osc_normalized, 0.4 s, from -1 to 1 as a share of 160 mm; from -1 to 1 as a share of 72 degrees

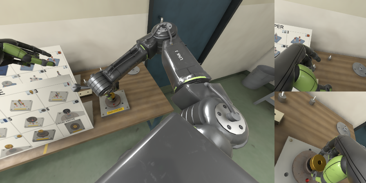R 426 -129 995, 0 0 -100, 84 -55 0, 22, tips 15 22 124, 15 72 125, 6 45 62, -10 43 56, -22 42 51. L 524 16 1236, 0 -73 -68, -100 -1 0, 40, tips 15 -9 124, 15 -85 125, 6 -43 74, -10 -40 66, -22 -39 59. Base. Head -39 51. Camera 84 -47 1421, 49 -40 -78, -63 -78 0

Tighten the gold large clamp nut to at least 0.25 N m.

[-0.005, 0.004, -0.004, 0.000, 0.002, 0.619, 0.35, -0.004, -0.053, 0.002, 0.001, 0.047, 0.002, 0.000, -0.007, 0.036, 0.002, -0.010, 0.026, 0.000, -0.007, 0.014, -0.002, -0.004, 0.001, 0.000, 0.000, 0.000, 0.17, 0.000, 0.000, 0.000, 0.000, 0.000, 0.000, 0.000, 0.000, 0.000, 0.000, 0.000, 0.000, 0.000, 0.000, 0.000, 0.000, 0.000, 0.000, 0.000, 0.000]
